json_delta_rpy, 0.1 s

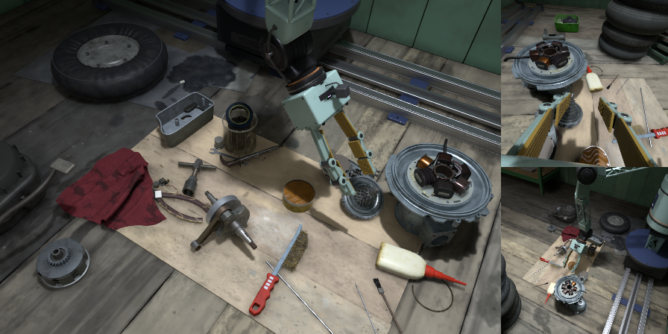R 584 516 158, 10 67 -74, 99 -16 -2, 74. Camera 1244 644 880, -56 -36 -74, -54 84 1

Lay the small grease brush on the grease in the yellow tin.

{"arm": {"position": {"x": 18.6, "y": 13.0, "z": -1.0}, "rotation": {"roll": -0.5, "pitch": 0.2, "yaw": -3.6}, "grip": 0.31}}
